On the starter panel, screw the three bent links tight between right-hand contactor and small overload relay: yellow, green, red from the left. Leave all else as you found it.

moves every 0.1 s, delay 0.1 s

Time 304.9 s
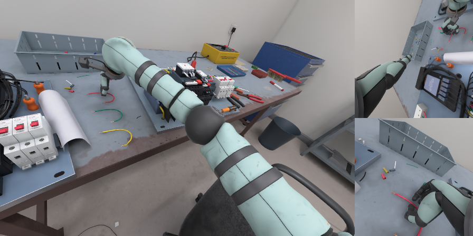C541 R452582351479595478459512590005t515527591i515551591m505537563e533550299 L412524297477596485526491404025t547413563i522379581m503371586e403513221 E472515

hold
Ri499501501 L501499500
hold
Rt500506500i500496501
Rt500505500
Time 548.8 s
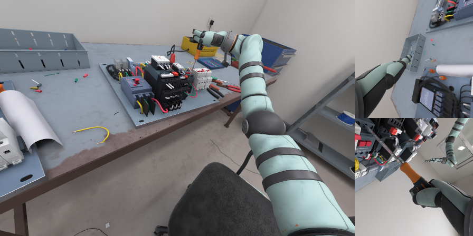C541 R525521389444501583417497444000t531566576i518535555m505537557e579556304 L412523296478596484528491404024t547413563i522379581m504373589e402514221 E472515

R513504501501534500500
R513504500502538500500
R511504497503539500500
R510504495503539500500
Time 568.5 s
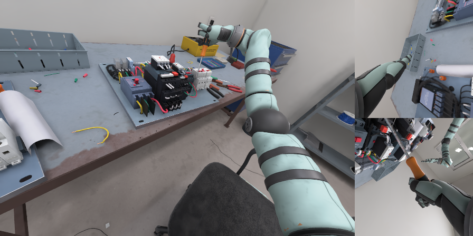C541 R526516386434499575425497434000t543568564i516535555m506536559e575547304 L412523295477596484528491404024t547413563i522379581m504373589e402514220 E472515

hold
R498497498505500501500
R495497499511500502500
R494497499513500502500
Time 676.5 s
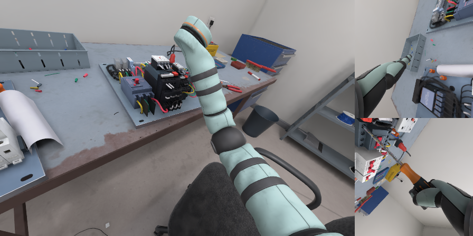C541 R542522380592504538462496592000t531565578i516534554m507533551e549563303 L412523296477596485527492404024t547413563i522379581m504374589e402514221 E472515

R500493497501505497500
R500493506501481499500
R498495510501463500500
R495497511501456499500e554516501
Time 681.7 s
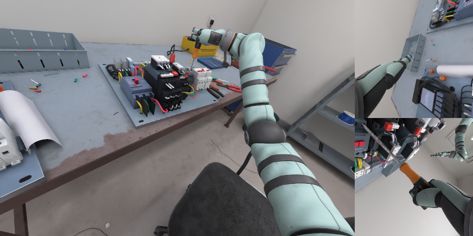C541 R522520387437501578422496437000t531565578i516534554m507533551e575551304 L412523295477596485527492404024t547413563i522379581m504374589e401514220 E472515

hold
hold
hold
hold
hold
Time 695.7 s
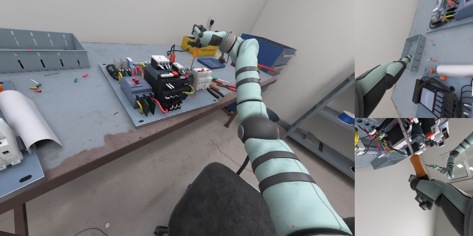C541 R522515386435471570425512436000t550570564i519534554m502532556e573554304 L412523295477596485527492404024t547413563i522379581m504374589e401514220 E472515

hold
R499499498
R499500499
hold
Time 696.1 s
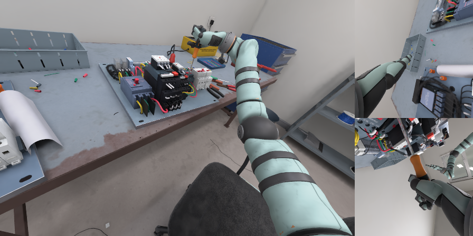C541 R522516386435472570425512435000t549570563i519534554m502532556e573554304 L412523295477596485527492404024t547413563i522379581m504374589e401514220 E472515

hold
hold
R501497498
hold
R501497498
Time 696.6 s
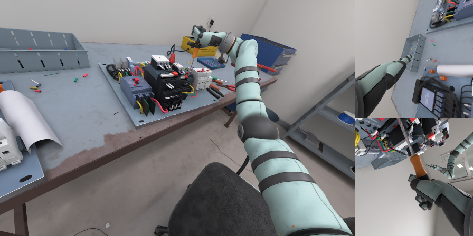C541 R522516386435472570425512435000t550570564i519534554m502532556e573553304 L412523295477596485527492404024t547413563i522379581m504374589e401514220 E472515

hold
hold
hold
R500500498
R500502498
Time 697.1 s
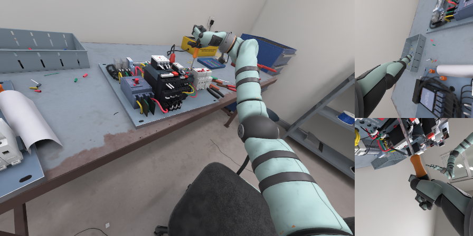C541 R522516386435471570425512436000t550570564i519534554m502532556e573553304 L412523295477596485527492404024t547413563i522379581m504374589e401514220 E472515

R500503498
R500503497
R500503498
hold
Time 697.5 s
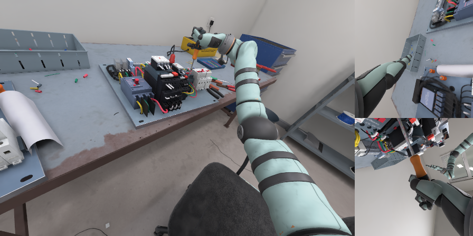C541 R522517386435472570425513435000t550570564i519534554m502532556e573554305 L412523295477596485527492404024t547413563i522379581m504374589e401515220 E472515

hold
R500501499
R500499499
R499498499501500501500
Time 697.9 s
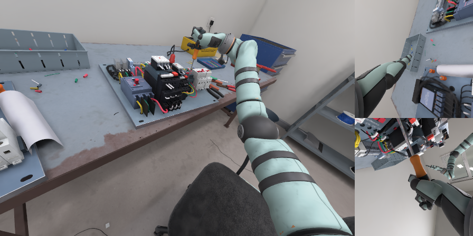C541 R522516386435472570425513435000t549570564i519534555m502532556e573553305 L412523296477596485527492404024t547413563i522379581m504374589e401514220 E472515

R498497498
R498498498
R499499498
R500501497
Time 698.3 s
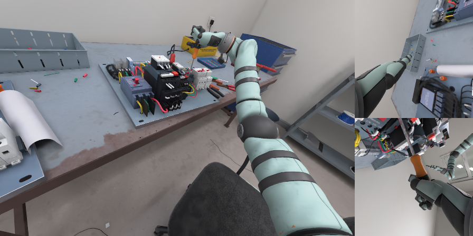C541 R521516386435472570425513435000t549570563i519534555m502532556e572553305 L412523295477596485527492404024t547413563i522379581m504374589e401514220 E472515

R500503498
hold
hold
R500503499
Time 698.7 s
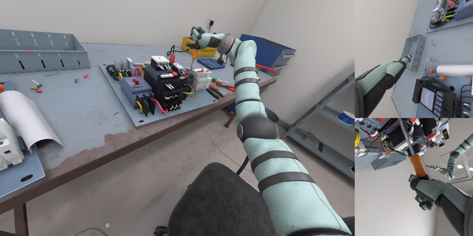C541 R521517387435472570425513435000t550570564i519534555m502532556e572554305 L412523296477596485527492404024t547413563i522379581m504374589e401515221 E472515

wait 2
R501501499
R500498499
R501497499
R502496498
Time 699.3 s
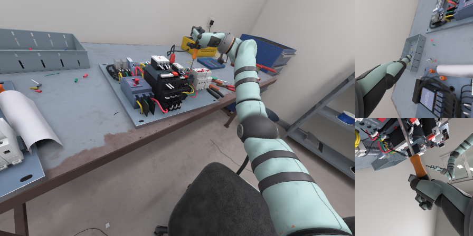C541 R521516386434472570425513435000t549570563i519534555m502532556e572553305 L412523295477596485527492404024t547413563i522379581m504374589e401514220 E472515

R501495498
hold
hold
hold
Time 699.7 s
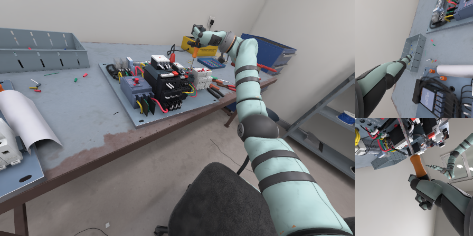C541 R522515386435471570425513435000t549570563i519534555m502532556e572553304 L412523295477596485527492404024t547413563i522379581m504374589e401514220 E472515

R499499497
R499500496
R499501497
R500502498
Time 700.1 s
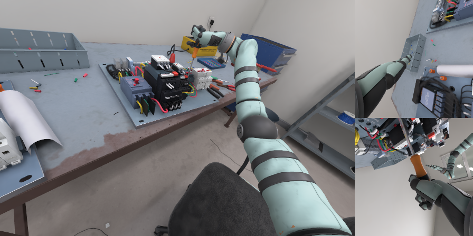C541 R521516386435471570425513435000t550570564i519534555m502532556e572554304 L412523295477596485527492404024t547413563i522379581m504374589e401514220 E472515

hold
hold
R500500497
R500501497
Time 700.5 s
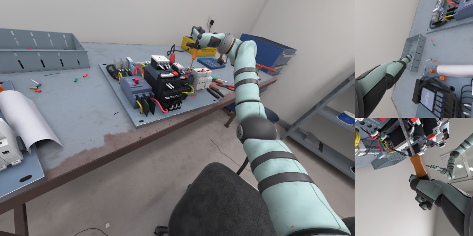C541 R521517386435471570425513435000t550570564i519534554m502532556e572555304 L412523295477596485527492404024t547413563i522379581m504374589e401514220 E472515

R500503498
R499504499
hold
hold
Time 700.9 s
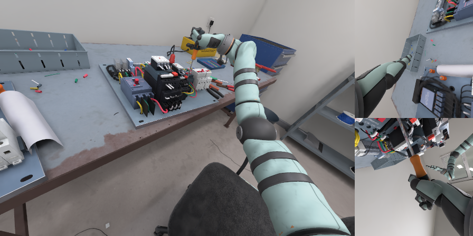C541 R521517386435471570425513435000t549570563i519534555m502532556e572555305 L412523295477596485527492404024t547413563i522379581m504374589e401515221 E472515

hold
hold
R501505499
R502507500500502501500
R505508502500512501500
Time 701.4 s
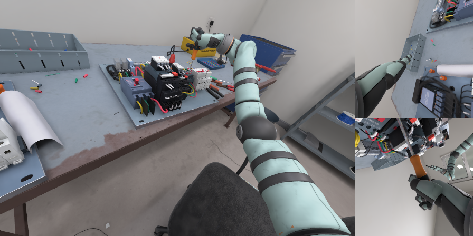C541 R521517386435472570425513436000t549570564i519534555m502532556e572555305 L412523296477596485527492404024t547413563i522379581m504374589e401515221 E472515

R508508504500523500500e522538491
R510508504500529500500t492506496e527536489
R511508503501530501500t487509494e526528488
R512508501502531501500t480511491e525519488
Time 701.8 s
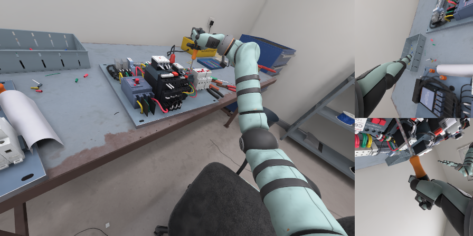C541 R525517389460473588408513463000t550569566i519535556m502532557e583566302 L412523296477596485527492404024t547413563i522379581m504374589e402515221 E472515

R511508499502531500500t473512487e516515491
R509507498502530499500t472511486e497521495
R508507498502529500500
R507507499502521500500
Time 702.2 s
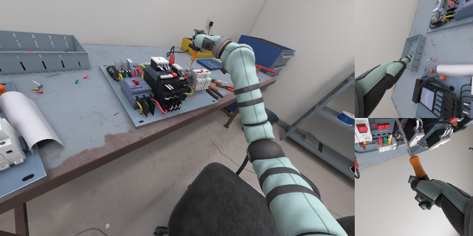C541 R530518389499473596401513502000t548571566i519536557m502533558e584572300 L411524296477596485527492404024t547413563i522379581m504374589e401515222 E472515

hold
hold
hold
R504507499501517499500
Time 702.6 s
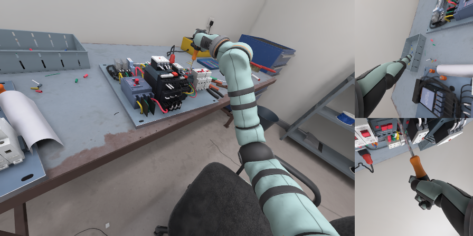C541 R532517388509472595402512513000t548571566i519536557m502532558e582573300 L411523296477596485527492404024t547413563i522379581m504374589e401515221 E472515

R508507497500532499500
R509507494500538499500
R509507492501539499500
R509507490501539499500
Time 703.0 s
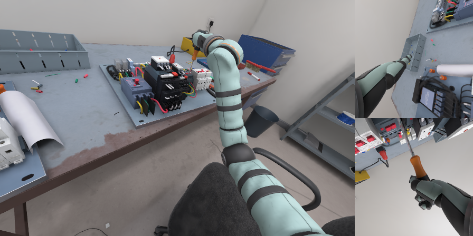C541 R536517386545472585414513550000t547571565i519536557m502532558e562579300 L411523296477596485527492404024t547413563i522379581m504374589e402515221 E472515

R506507490500537499500
R503507493500524499500
R500507496501511498500
hold
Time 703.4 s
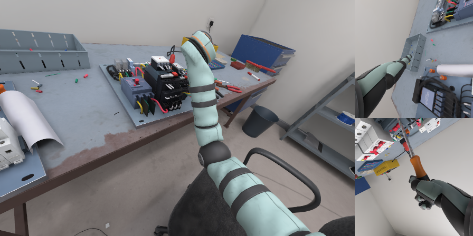C541 R540517382574473562439512578000t547571565i519536557m502532558e550578299 L412523296477596485527492404024t547413563i522379581m504374589e402515221 E472515

hold
R500496501499499498500
R501487500499492498500
R502484497500483499500
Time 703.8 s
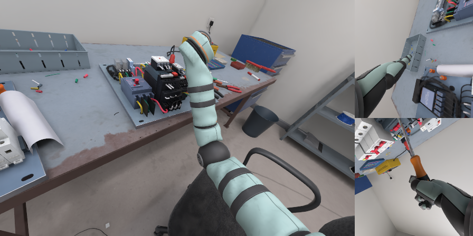C541 R540516382572472564437513576000t548572565i519535556m502532557e552577299 L412523296477596485527492404024t547413563i522379581m504374589e402514220 E472515

R504487493500474500500
R503493492500469500500
R501498493501468500500
R500500494500468500500
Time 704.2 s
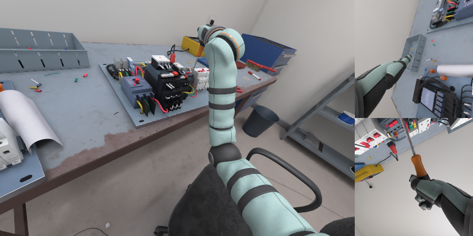C541 R539512381542472586412513546000t547571563i519535556m502532557e567579299 L412522295477596485527492404024t547413563i522379581m504374589e401514220 E472515

R498500492500468499500e546496496
R495500490500468499500e541493495
R492501490500467500500e533490496
R485502491499467500500e518490499
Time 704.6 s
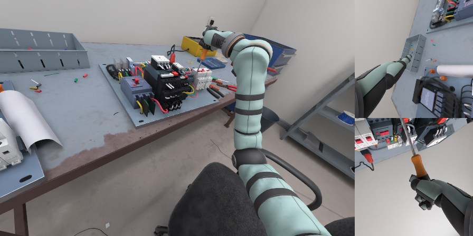C541 R536513377497472596401514501000t547572563i519535556m502532557e585576297 L412523295477596485527492404024t547413563i522379581m504374589e401514220 E472515

R480502491499468500500e501490503
R477503490500468500500e488491506
R476502488500467500500e480489509
R476502486500467500500
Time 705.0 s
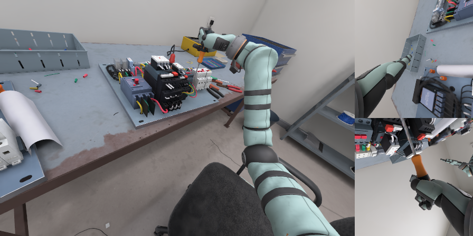C541 R526515373453472584412514455000t547572563i519535555m502532557e582572299 L412523295477596485527492404024t547413563i522379581m504374589e401514220 E472515

R477502486500468500500
R479503487500472501500
R482504489500477501500
R490502493500487500500
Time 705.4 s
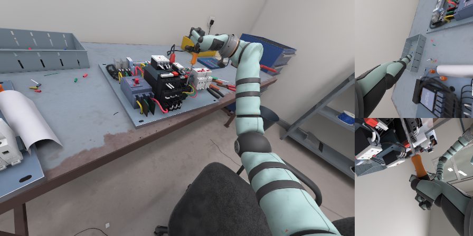C541 R515517367422471556439513422000t547571563i519535555m502532557e573564303 L412523295477596485527492404024t547413563i522379581m504374589e401514220 E472515

R496500496500496499500
hold
hold
hold
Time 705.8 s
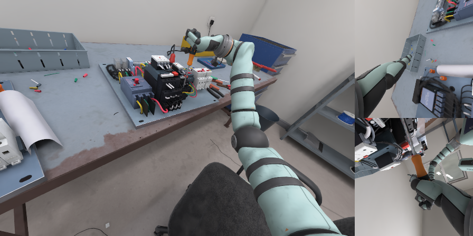C541 R513517366418472550445513417000t547572563i519535555m502532557e572563303 L412523295477596485527492404024t547413563i522379581m504374589e401514220 E472515

hold
R500500500
hold
hold
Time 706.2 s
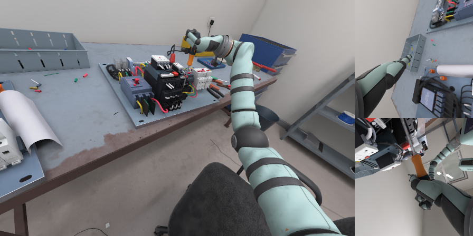C541 R513518366418472550445513417000t547571563i519535555m502532557e572563303 L412523295477596485527492404024t547413563i522379581m504374589e401514220 E472515

hold
R500502498502500501500
R501504497504500502500
R501503498
R501500498
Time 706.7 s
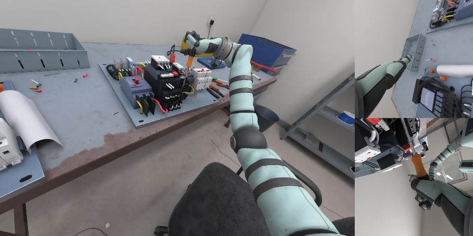C541 R514519366419469549445515418000t547572563i519535555m502532557e572565303 L412523295477596485527492404024t547413563i522379581m504374589e401514220 E472515

R500498498501500500500
hold
hold
hold
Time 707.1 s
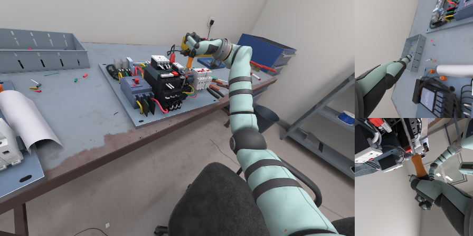C541 R514519366419468548445516418000t547571563i519535555m502532557e572565303 L412523295477596485527492404024t547413563i522379581m504374589e401514220 E472515

hold
hold
R500497498
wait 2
R500498498
hold
